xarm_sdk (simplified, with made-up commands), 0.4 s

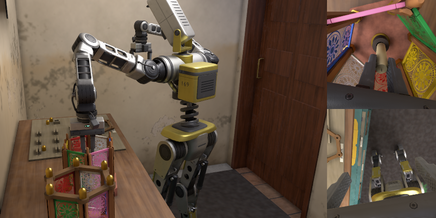R 341 9 331, 0 0 -100, 0 -100 0, 110. L -115 625 150, 0 0 -100, 47 88 0, 18. Base. Camera -1016 1147 633, 68 -67 -30, -69 -72 3
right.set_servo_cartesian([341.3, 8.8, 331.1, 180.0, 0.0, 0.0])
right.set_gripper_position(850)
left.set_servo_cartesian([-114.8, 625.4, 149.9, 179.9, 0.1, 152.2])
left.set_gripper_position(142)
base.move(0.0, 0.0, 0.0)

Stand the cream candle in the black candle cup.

right.set_servo_cartesian([341.3, 8.9, 331.1, 180.0, 0.0, 0.0])
left.set_servo_cartesian([-113.9, 624.4, 124.4, 179.9, 0.2, 152.3])
left.set_gripper_position(0)
